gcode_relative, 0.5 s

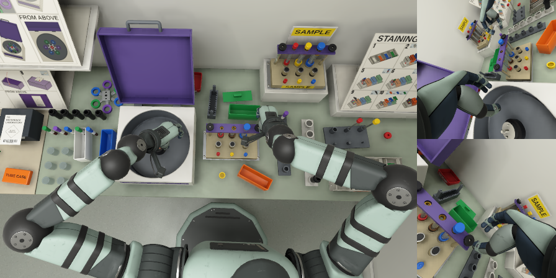R 505 -79 189, 0 1 -100, 100 1 0, 32, tips 12 17 104, 20 62 105, 6 61 106, -8 34 55. L 427 202 213, -1 -1 -100, -78 62 0, 36, tips 12 -15 104, 20 -63 106, 5 -64 106, -8 -34 55. Base. Camera 228 81 1036, 25 1 -97, 4 -100 0

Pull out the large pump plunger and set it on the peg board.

T1 G91 G1 X-3.7 Y34.2 Z-15.8 A-0.3 B0.6 C0.4 S32.6
T2 G91 G1 X0.1 Y0.1 Z-0.1 A0.0 B0.0 C0.0 S35.7
